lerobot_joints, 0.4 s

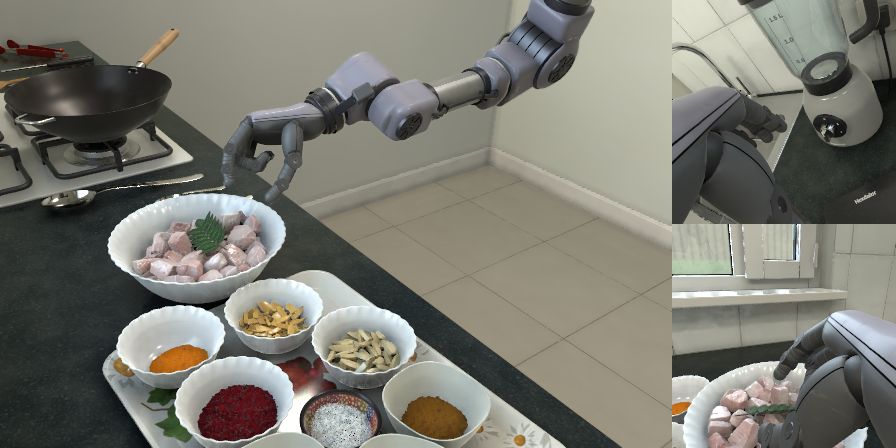R joints -13 23 103 1 -21 64, 510 -376 133, 60 37 -71, 75 -57 34, 25, tips 15 19 124, 23 74 125, 5 43 74, -11 40 65, -27 38 59. L joints 24 16 101 -7 -88 40, 575 426 253, 14 -1 -99, -74 -66 -10, 96, tips 15 12 123, 26 -105 124, 5 -106 125, -16 -106 122, -40 -102 103. Torso joints 643. Camera 851 292 508, -50 -70 -50, -82 57 2
{"right_j1.pos": -13.2, "right_j2.pos": 22.7, "right_j3.pos": 102.7, "right_j4.pos": 1.1, "right_j5.pos": -21.1, "right_j6.pos": 63.8, "right_grip.pos": 26, "right_thumb_x.pos": 14.7, "right_thumb_y.pos": 18.8, "right_thumb_z.pos": 124.0, "right_index_x.pos": 23.0, "right_index_y.pos": 74.4, "right_index_z.pos": 125.1, "right_middle_x.pos": 5.0, "right_middle_y.pos": 43.5, "right_middle_z.pos": 73.7, "right_ring_x.pos": -11.3, "right_ring_y.pos": 40.3, "right_ring_z.pos": 65.5, "right_little_x.pos": -27.1, "right_little_y.pos": 37.9, "right_little_z.pos": 59.2, "left_j1.pos": 23.6, "left_j2.pos": 16.4, "left_j3.pos": 100.7, "left_j4.pos": -7.0, "left_j5.pos": -88.1, "left_j6.pos": 39.7, "left_grip.pos": 100, "left_thumb_x.pos": 15.0, "left_thumb_y.pos": 11.9, "left_thumb_z.pos": 123.1, "left_index_x.pos": 25.9, "left_index_y.pos": -105.4, "left_index_z.pos": 124.4, "left_middle_x.pos": 5.0, "left_middle_y.pos": -106.2, "left_middle_z.pos": 125.3, "left_ring_x.pos": -16.1, "left_ring_y.pos": -106.3, "left_ring_z.pos": 121.7, "left_little_x.pos": -39.7, "left_little_y.pos": -102.0, "left_little_z.pos": 103.2, "t1.pos": 642.9}

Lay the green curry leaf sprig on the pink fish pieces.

{"right_j1.pos": -19.5, "right_j2.pos": 29.1, "right_j3.pos": 115.3, "right_j4.pos": -3.3, "right_j5.pos": -28.0, "right_j6.pos": 74.4, "right_grip.pos": 27, "right_thumb_x.pos": 14.7, "right_thumb_y.pos": 18.4, "right_thumb_z.pos": 124.0, "right_index_x.pos": 22.8, "right_index_y.pos": 75.2, "right_index_z.pos": 125.2, "right_middle_x.pos": 5.0, "right_middle_y.pos": 43.8, "right_middle_z.pos": 73.1, "right_ring_x.pos": -11.4, "right_ring_y.pos": 40.5, "right_ring_z.pos": 65.8, "right_little_x.pos": -27.2, "right_little_y.pos": 38.1, "right_little_z.pos": 58.8, "left_j1.pos": 23.6, "left_j2.pos": 16.4, "left_j3.pos": 100.7, "left_j4.pos": -7.1, "left_j5.pos": -88.0, "left_j6.pos": 39.7, "left_grip.pos": 100, "left_thumb_x.pos": 15.0, "left_thumb_y.pos": 11.9, "left_thumb_z.pos": 123.1, "left_index_x.pos": 25.9, "left_index_y.pos": -105.4, "left_index_z.pos": 124.4, "left_middle_x.pos": 5.0, "left_middle_y.pos": -106.2, "left_middle_z.pos": 125.3, "left_ring_x.pos": -16.1, "left_ring_y.pos": -106.3, "left_ring_z.pos": 121.7, "left_little_x.pos": -39.7, "left_little_y.pos": -102.0, "left_little_z.pos": 103.2, "t1.pos": 642.9}
